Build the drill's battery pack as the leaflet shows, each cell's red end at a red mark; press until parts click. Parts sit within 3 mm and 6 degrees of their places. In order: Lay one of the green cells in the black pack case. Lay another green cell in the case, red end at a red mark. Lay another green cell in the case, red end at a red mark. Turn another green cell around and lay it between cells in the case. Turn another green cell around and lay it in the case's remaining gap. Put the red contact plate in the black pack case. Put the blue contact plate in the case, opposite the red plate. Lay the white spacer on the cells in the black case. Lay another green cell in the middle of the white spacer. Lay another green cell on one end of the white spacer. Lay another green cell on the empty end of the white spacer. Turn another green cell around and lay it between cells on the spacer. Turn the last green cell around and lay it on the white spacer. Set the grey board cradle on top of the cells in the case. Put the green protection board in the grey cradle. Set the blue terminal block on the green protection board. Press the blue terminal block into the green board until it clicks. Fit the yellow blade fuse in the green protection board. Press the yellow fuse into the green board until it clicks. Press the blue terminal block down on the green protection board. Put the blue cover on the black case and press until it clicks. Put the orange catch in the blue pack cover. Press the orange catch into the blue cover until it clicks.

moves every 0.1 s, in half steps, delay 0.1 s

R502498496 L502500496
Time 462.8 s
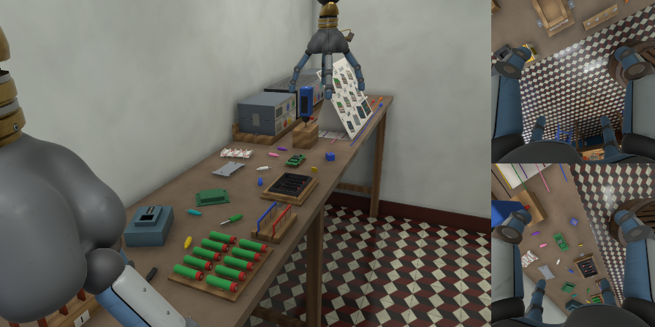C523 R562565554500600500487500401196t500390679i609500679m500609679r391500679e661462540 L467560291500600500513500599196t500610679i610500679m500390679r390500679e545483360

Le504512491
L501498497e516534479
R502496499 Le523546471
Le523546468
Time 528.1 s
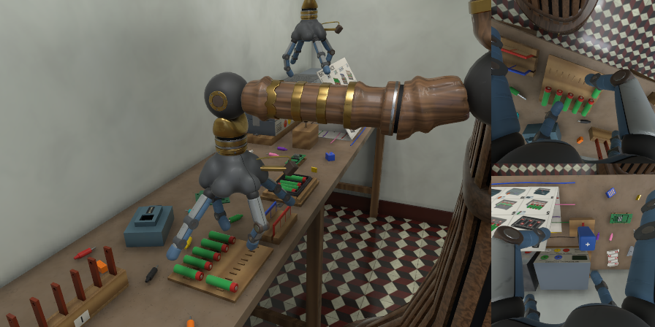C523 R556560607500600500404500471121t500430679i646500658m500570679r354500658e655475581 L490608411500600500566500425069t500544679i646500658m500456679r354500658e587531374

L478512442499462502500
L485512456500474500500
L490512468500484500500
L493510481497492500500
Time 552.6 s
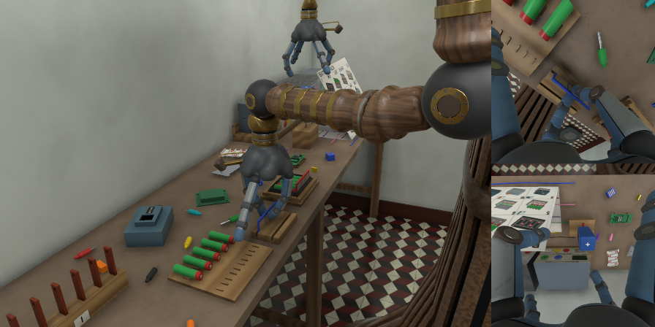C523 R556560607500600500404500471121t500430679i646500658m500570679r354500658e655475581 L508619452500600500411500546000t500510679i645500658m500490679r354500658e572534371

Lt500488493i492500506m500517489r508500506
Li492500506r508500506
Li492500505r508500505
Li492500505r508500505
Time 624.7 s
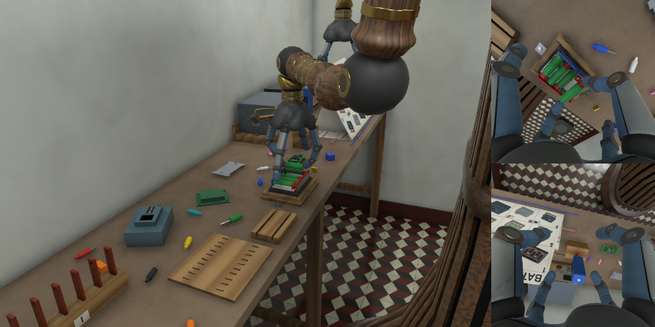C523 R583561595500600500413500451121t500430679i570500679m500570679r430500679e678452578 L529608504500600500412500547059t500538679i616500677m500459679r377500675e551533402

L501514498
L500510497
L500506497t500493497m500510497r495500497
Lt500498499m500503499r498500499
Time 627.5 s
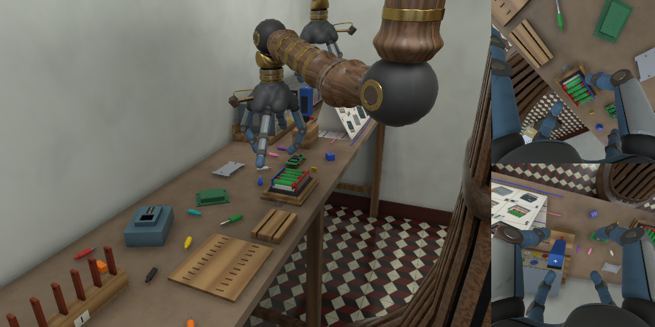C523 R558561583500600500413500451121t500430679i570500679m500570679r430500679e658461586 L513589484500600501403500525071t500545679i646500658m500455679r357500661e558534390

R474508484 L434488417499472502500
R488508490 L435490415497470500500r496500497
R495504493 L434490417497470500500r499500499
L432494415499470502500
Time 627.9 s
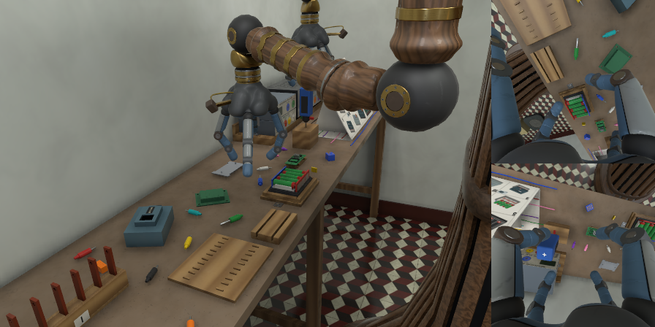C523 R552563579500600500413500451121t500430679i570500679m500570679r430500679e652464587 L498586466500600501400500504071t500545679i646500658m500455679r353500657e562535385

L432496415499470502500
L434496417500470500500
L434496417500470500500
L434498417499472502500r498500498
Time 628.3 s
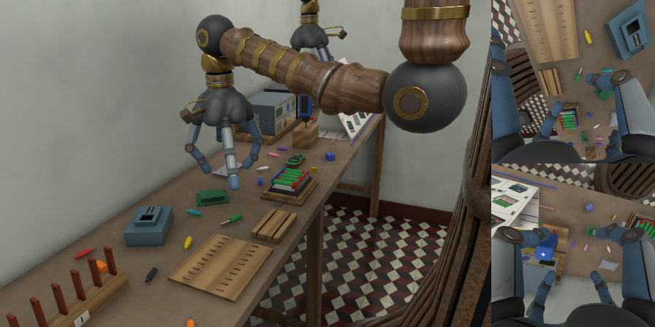C523 R552563579500600500413500451121t500430679i570500679m500570679r430500679e652465587 L483585448500600501402500481071t500545679i646500658m500455679r356500659e563535383

L434500417499472502500
L434500417499472502500
L435502415499474502500
L435502415499474502500r497500497
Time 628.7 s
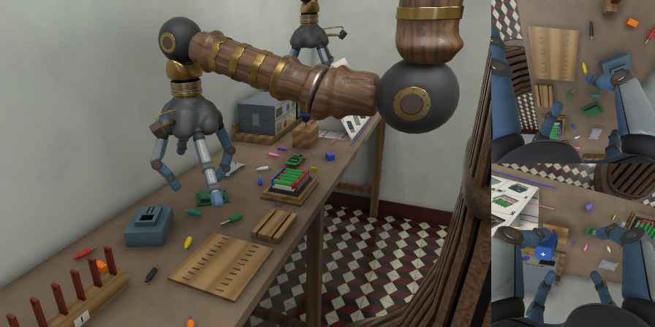C523 R552563579500600500413500451121t500430679i570500679m500570679r430500679e652465587 L468585430500600501408500460071t500545679i646500658m500455679r356500660e560535383

L435504418500476500500
L435506418500478500500
L437508419499480502500
L440508425499484502500
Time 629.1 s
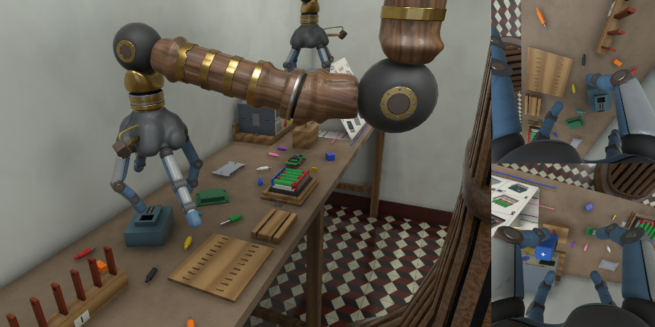C523 R552563579500600500413500451121t500430679i570500679m500570679r430500679e652465587 L454587412500600501417501444071t500545679i646500658m500455679r356500660e553534385

L453512438499488502500
L464514452499492502500
L477512468499494502500
L488510483
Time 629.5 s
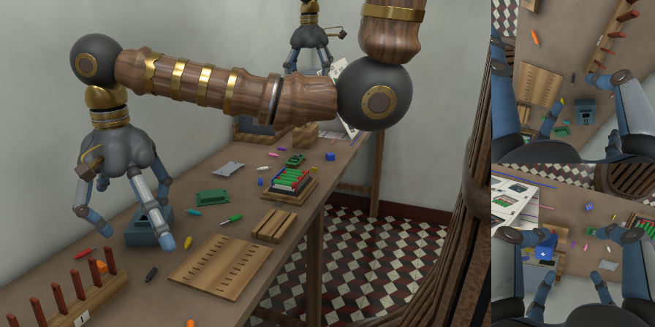C523 R551563579500600500413500451121t500430679i570500679m500570679r430500679e652465587 L443589398500600501423501436071t500545679i646500658m500455679r356500660e545534386

hold
hold
L501500498
hold
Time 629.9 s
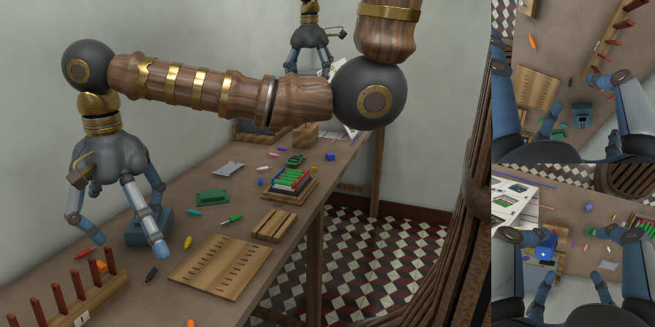C523 R552563579500600500413500451121t500430679i570500679m500570679r430500679e652465587 L441591396500600501424500435071t500545679i646500658m500455679r356500660e544534386

hold
hold
hold
R500498497
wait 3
Rt500498500i504500500m500503500r496500501
Rt500488503i524500501m500512502r482500501
Rt500475503i539500498m500526502r452500495
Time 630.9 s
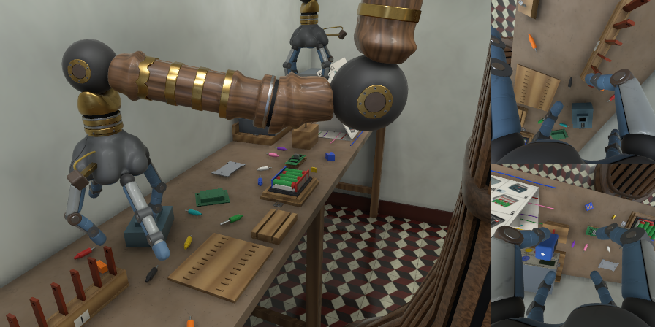C523 R551563579500600500413500451122t500429679i571500679m500570679r429500679e652465587 L441591396500600501424500435071t500545679i646500658m500455679r356500660e544534386

Rt500469501i559500486m500533500r438500485
Rt500475498i547500484m500528498r450500482
Rt500484497i535500482r474500486
Rt500491497i517500487r485500489
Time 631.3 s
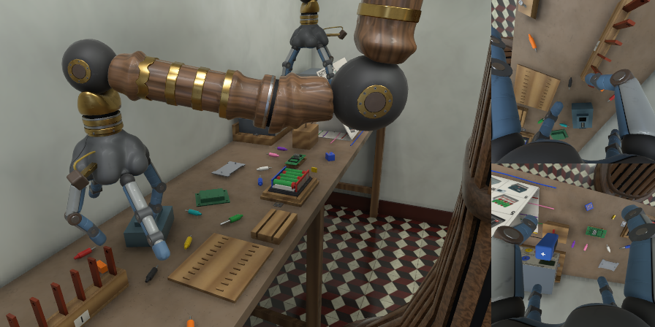C523 R551563579500600500413500451186t500397681i628500671m500603680r369500669e652465587 L441591396500600501424500435071t500545679i646500658m500455679r356500660e544534386

Ri508500493
Rt500500499i505500496r494500495
R498498496t500512500m500495499
R492498494t500514501m500489500
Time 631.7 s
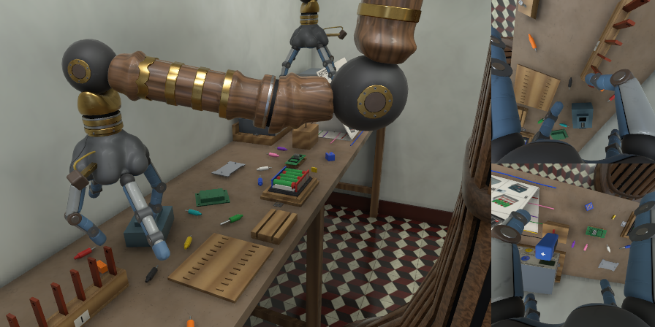C523 R551563579500600500413500451196t500389678i642500661m500609679r354500658e652465587 L441591396500600501424500435071t500545679i646500658m500455679r356500660e544534386

R485498490500504500500t500512500m500489499
R476502485500506500500t500507500m500489500
R470506480500506500500t500505500m500489500e464512506
R465508479500508500500t500504500m500488500
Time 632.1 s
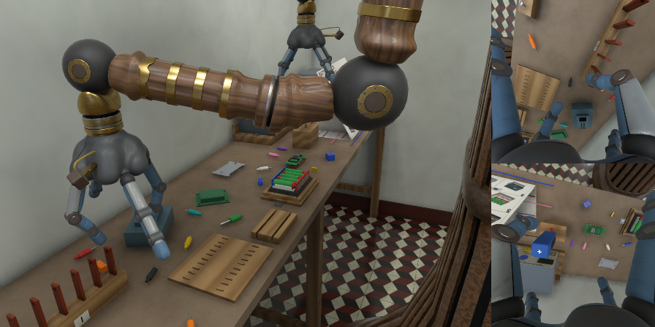C523 R548563578500600500412500453173t500405679i646500658m500596679r358500661e648467588 L441591396500600501424500435071t500545679i646500658m500455679r356500660e544534386

R464510478500510500500t500505500m500489500
R462510477502510501500t500507500m500489500
R464512478502512501500t500508500m500488500
R464514478500512500500t500508500m500488500
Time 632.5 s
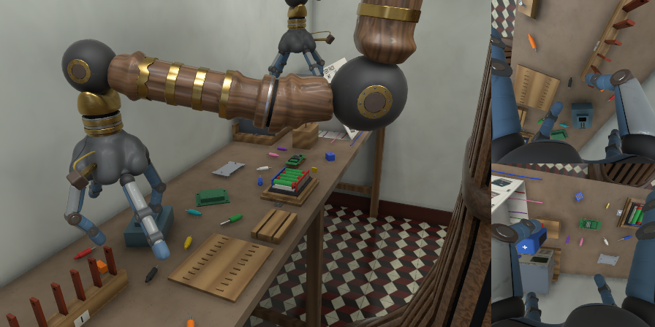C523 R540566573500600500409500459153t500411679i646500658m500583679r358500661e640471588 L441591396500600500424500435071t500545679i646500658m500455679r356500660e544534386

R465514479500512500500t500508500m500488500
R465516479502512501500t500508500m500488500
R465516479502512501500t500508500m500488500
R465516479500514500500t500508500m500488500
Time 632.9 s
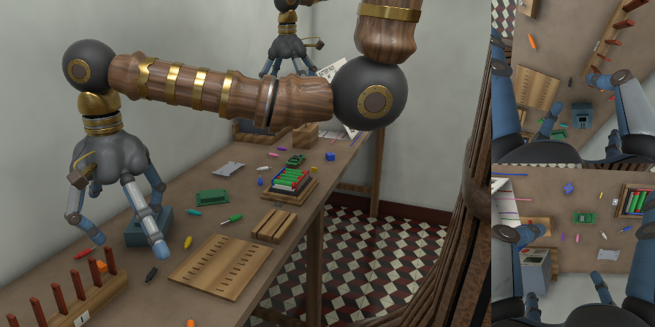C523 R533569570500600499406500467131t500420679i646500658m500571679r358500661e632477587 L441591396500600500424500435071t500545679i646500658m500455679r356500660e544534386

R464516478500516500500t500508500m500488500
R465516479502514501500t500511500m500488500
R465518479502514501500t500512500m500488500
R465518479502516501500t500512500m500488495
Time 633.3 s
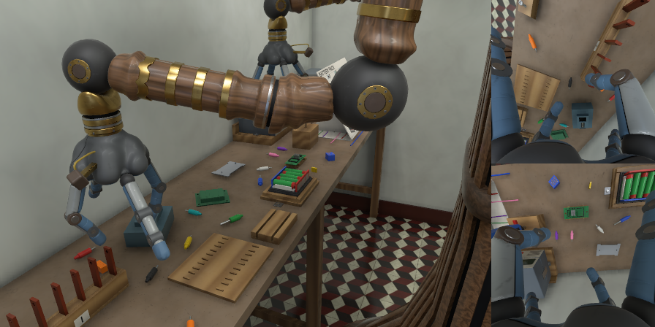C523 R524574565500600500402500479103t500432679i646500658m500555679r358500661e624482584 L441591396500600500424500435071t500545679i646500658m500455679r356500660e544534386

R468518479500516500500t500512500m500494500
R467518480500516500500t500513500m500496498
R466520482502516501500t500513497m500497497e461518488
R467520480502516501500t500501499m500497498
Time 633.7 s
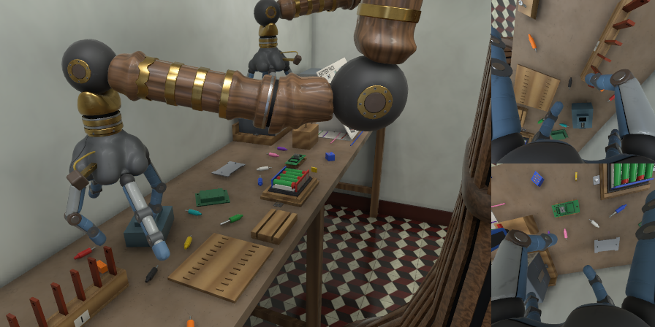C523 R516578561501600499400501491078t500448679i646500658m500545678r358500661e616488581 L441591396500600501424500435071t500545679i646500658m500455679r356500660e544534386

R467518478502516501500t500502499i498500502m500493495r498500498
R467518480502516501500t500503499i500500499m500500499r496500497
R467520480499516502500t500506499i500500499m500499500
R468522482499516502500t500508497i499500501m500497499r498500498
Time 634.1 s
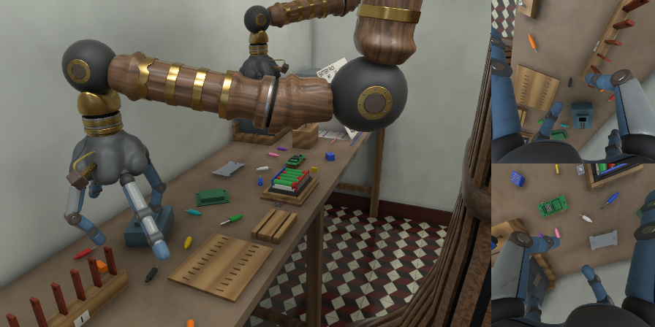C523 R508583557501600500400501504066t500454677i645500658m500539673r358500661e608492577 L441591396500600501424500435071t500545679i646500658m500455679r356500660e544534386

R468522482502516501500t500501500i503500497m500501500r498500498
R470522480502516501500t500502499i503500497m500497498r501500501
R468522482502516501500t500503499i498500501m500494497r507500505
R468522482502514501500t500506497i494500505m500492496r508500506
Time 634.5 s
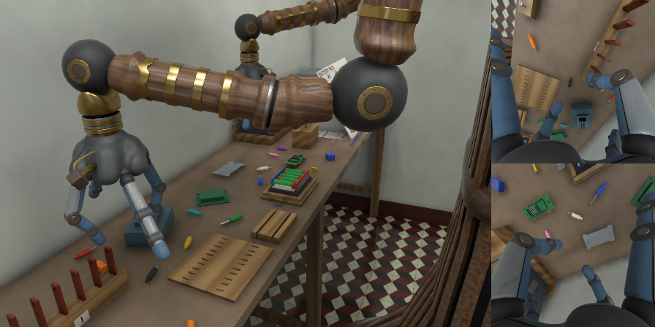C523 R501588553500600500401500516061t500459676i642500661m500539673r355500658e601497572 L441591396500600501424500435071t500545679i646500658m500455679r356500660e544534386

R468524482502514501500t500499498i503500497m500505502r498500498
R471526481502514501500i510500491m500508503
R473526483500514500500e464508481
R472526484499514502500t500498500e464506481
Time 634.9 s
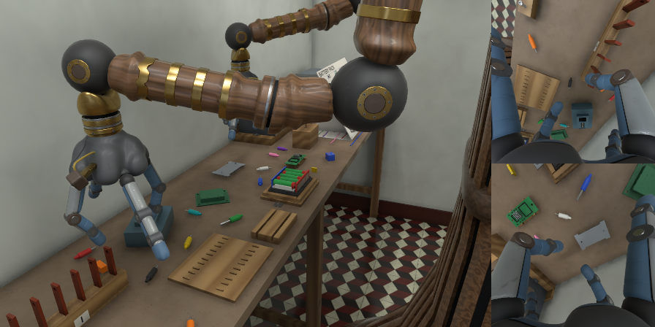C523 R493594550501600500404501527059t500460673i638500664m500539673r357500660e594500567 L441591396500600501424500435071t500545679i646500658m500455679r356500660e544534386

R472528484500514503500i505500496
R474528484502514501500i505500496r499500499
R476528485502512501500
R476532485502512501500i501500499
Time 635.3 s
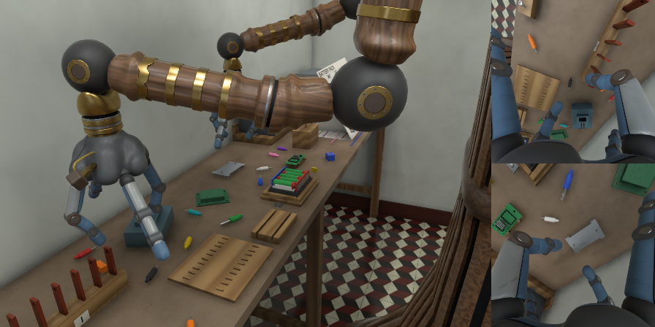C523 R488600547501600500407501537064t500458674i644500660m500542673r355500658e586502562 L441591396500600501424500435071t500545679i646500658m500455679r356500660e544534386

R479534488502512501500i501500499
R482536488500510503500
R485536490500508503500i502500498
R489536491502508501500
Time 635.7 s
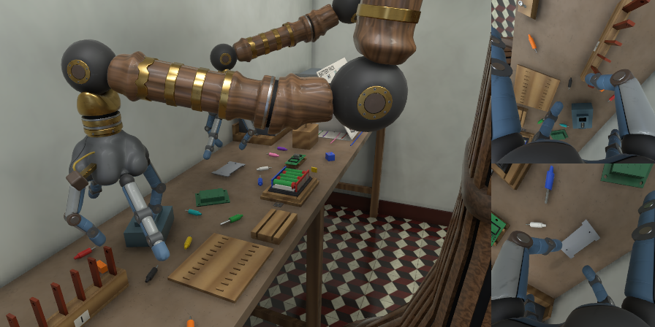C523 R482607544501600500411501545064t500458673i644500659m500542673r354500657e580505556 L441591396500600501424500435071t500545679i646500658m500455679r356500660e544534386

R491530495500508500500
R495526496i503500497e479500488
R497518497500502503500e485498493
R498510499500502503500
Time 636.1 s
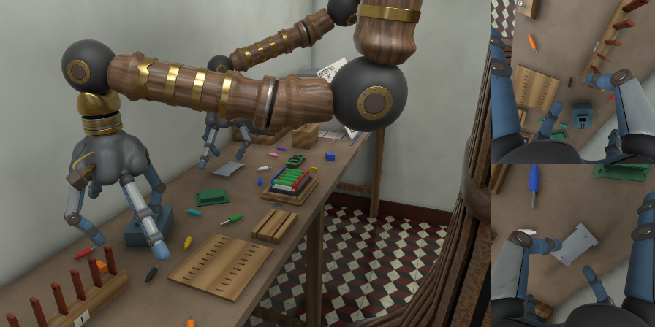C523 R479615543501600500414501550064t500458673i644500660m500542673r354500657e575506552 L441591396500600501424500435071t500545679i646500658m500455679r356500660e544534386

R501504498
hold
hold
hold
hold
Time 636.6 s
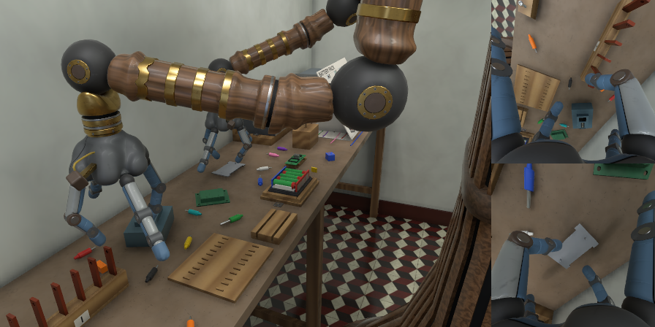C523 R479618542500600500414500551064t500458673i644500660m500542673r354500657e575506552 L441591396500600501424500435071t500545679i646500658m500455679r356500660e545534386

R503500500
R504500501
hold
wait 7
R503508500
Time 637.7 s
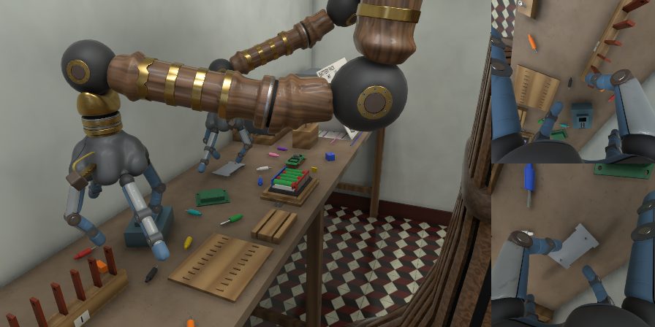C523 R479618543500600500414500551064t500458673i644500660m500542673r354500657e575506552 L441591396500600501424500435071t500545679i646500658m500455679r356500660e544534386

R503518500500502500500
R503526500
R504530501
R503528500
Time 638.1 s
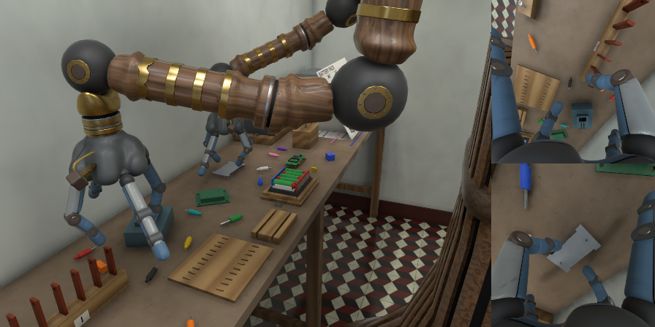C523 R479622543500600500415500552064t500458673i644500660m500542673r354500657e574507550 L441591396500600501424500435071t500545679i646500658m500455679r356500660e544534386

R503522500
R503514500
R501508498
R501504498t500503496i502500498m500497496
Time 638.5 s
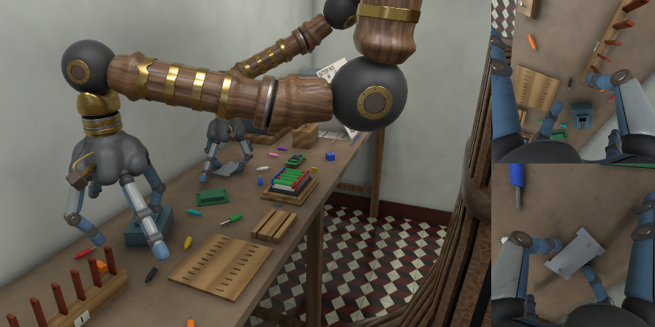C523 R479627543500600500415500552064t500458673i644500660m500542673r354500657e572508547 L441591396500600501424500435071t500545679i646500658m500455679r356500660e544534386

Rt500506493m500495493
Rt500506493
Rt500504494m500495493
Rt500502497m500495496
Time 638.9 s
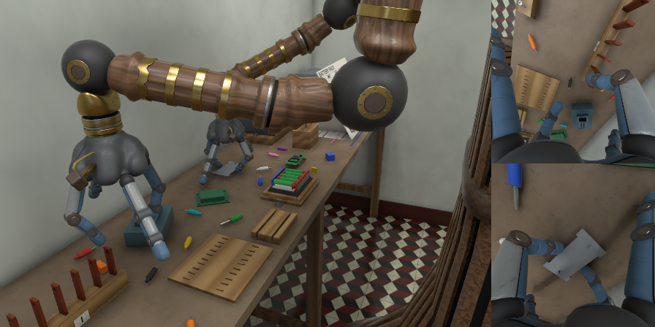C523 R479628543500600500415500552054t500464667i643500660m500537667r354500657e571508547 L441591396500600501424500435071t500545679i646500658m500455679r356500660e544534386

Rt500501498
R503498500t500501499
Rt500502499
Rt500500502m500496498r501500501
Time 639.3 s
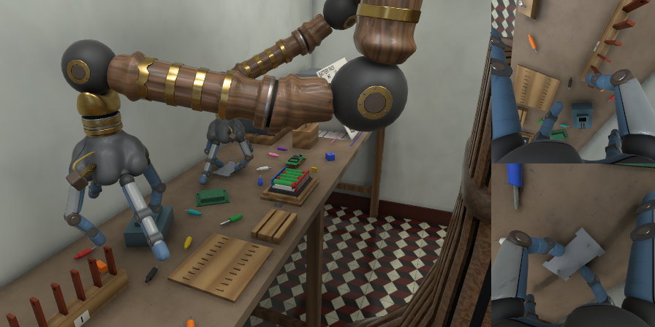C523 R479628543500600500415500552048t500466664i643500660m500533663r354500657e572508547 L441591396500600501424500435071t500545679i646500658m500455679r356500660e545534386

Rt500504500i499500500m500491495r505500504
Rt500507498i495500504m500486493r508500506
Rt500508496i493500506m500487492r508500506
Rt500509494i494500505m500486493r508500506
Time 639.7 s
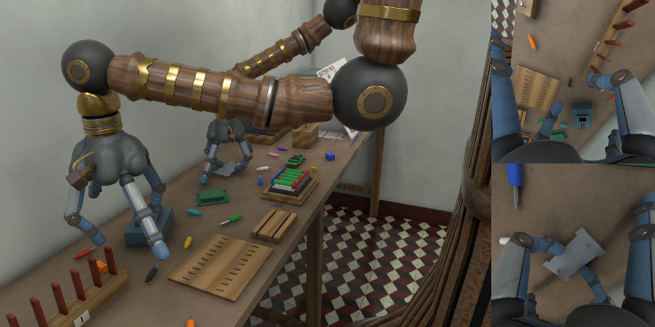C523 R479628543500600500415500552048t500465666i638500664m500532663r358500661e571508547 L441591396500600501424500435071t500545679i646500658m500455679r356500660e544534386

Ri495500503r508500506
Ri495500503r508500505
Rr508500505
Ri502500499r508500505
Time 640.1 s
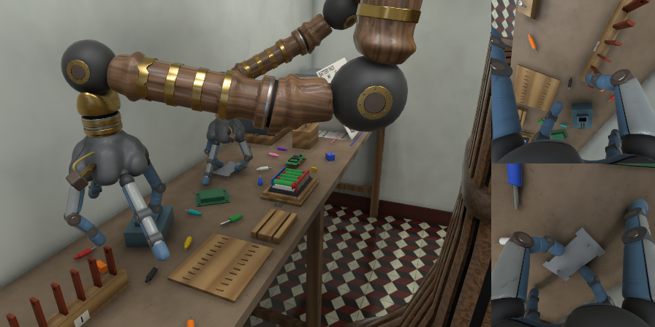C523 R479628543500600500415500552048t500465665i628500672m500533664r368500667e571508547 L441591396500600501424500435071t500545679i646500658m500455679r356500660e544534386

R503496500
R503484500t500508496m500487493r507500504
R504464498r507500504
R509430492i501500499m500488493r507500504e522488533
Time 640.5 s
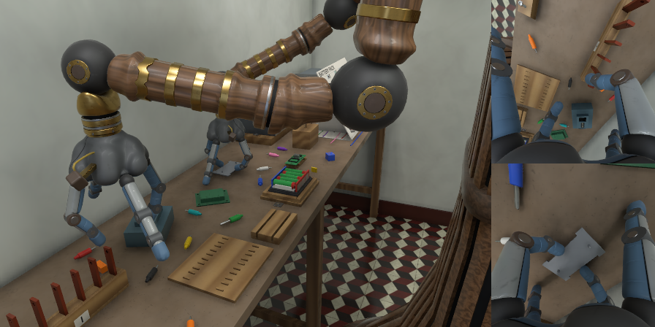C523 R479627543500600500415500552048t500465665i628500672m500532664r376500672e572508547 L441591396500600501424500435071t500545679i646500658m500455679r356500660e544534386

R518404484t500508495r506500503e535486542
R537402468501498498500m500489494r504500502e549496535
R556418451e558506524
R571442437498496499500e562514510
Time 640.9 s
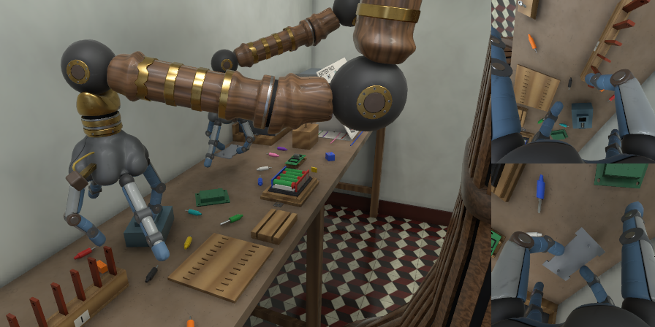C523 R483609539499600501414499552048t500465665i625500674m500532664r383500676e582507555 L441591396500600501424500435071t500545679i646500658m500455679r356500660e544534386

R578462427e562520500 L501498498
R585480422500498497500e559522492
R586492421500496497500e556520489
R586500421e551518488
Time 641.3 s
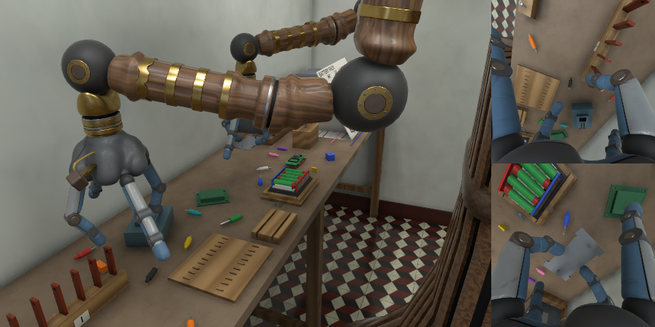C523 R500599524499600501413499550048t500465665i624500674m500532664r384500677e598511556 L441591396500600501424500435071t500545679i646500658m500455679r356500660e544534386

R585508422500498497500e549516488
R581520427500498497500e541514488
R573530433
R556538448498498499500
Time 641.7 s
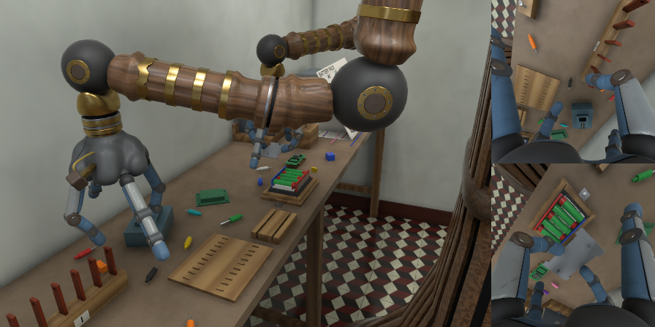C523 R518601508499600501412499548048t500465665i624500674m500532664r384500677e610514554 L441591396500600501424500435071t500545679i646500658m500455679r356500660e544534386

R538540464498498499500
R522534482
R511522493m500490495
R504510498
